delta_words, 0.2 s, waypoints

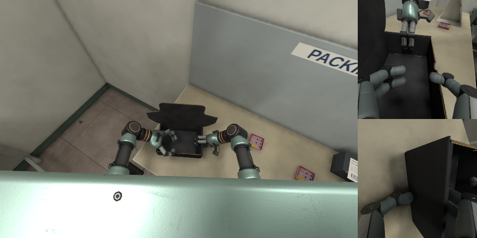R 114 810 271, -60 80 5, -79 -60 6, 23, tips 0 -16 125, 12 25 131, -12 25 131. L -18 752 249, 82 57 -8, -8 -2 -100, 43, tips 0 31 130, 12 -29 130, -12 -29 131. Base. Head 2 62. Camera 1629, 0 88 47, 100 0 0

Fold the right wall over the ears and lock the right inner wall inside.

R tipnear 1 tipright 7 close 15t500510497i500485492m500485492 L down 8 near 1 tipaway 2 close 1t500498501i500500500m500499500 B500500500
